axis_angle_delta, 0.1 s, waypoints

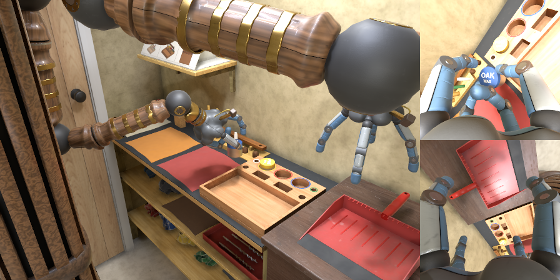R 597 -493 1075, 0 0 -100, -35 94 0, 195, tips 0 -110 179, 109 0 179, 0 109 179, -109 0 179. L 573 -27 945, 70 -12 -71, -18 -98 0, 50, tips 0 30 179, 50 0 179, -1 -40 185, 26 0 114. Base. Camera -171 -857 1531, 54 71 -46, 78 -63 -5

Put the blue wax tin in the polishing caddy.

right position: 0.0 0.1 0.0
left position: 2.3 -12.7 -0.2; rotation: -0.03 0.00 -1.00 10.1; gripper: 3.6; thumb: 0.0 -0.7 -0.3; index: 0.1 0.0 0.0; middle: 0.1 1.0 -0.3; ring: 0.0 0.0 0.0
base: 0.0 0.0 0.0
